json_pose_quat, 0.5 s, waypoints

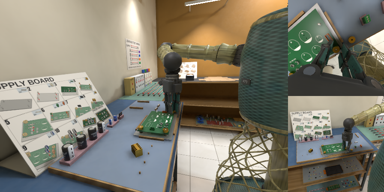R 535 -10 67, 0 -1 -100, -90 -44 0, 27. Base. Camera 627 648 300, 7 -97 -24, -100 -6 -5
{"arm": {"position": [0.535, -0.010, 0.067], "rotation": [0.002, 0.850, -0.527, 0.002], "gripper": 0.027}, "base": [0.000, 0.000, 0.000]}

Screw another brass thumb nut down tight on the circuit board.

{"arm": {"rotation": [0.000, 0.994, -0.111, 0.001]}}
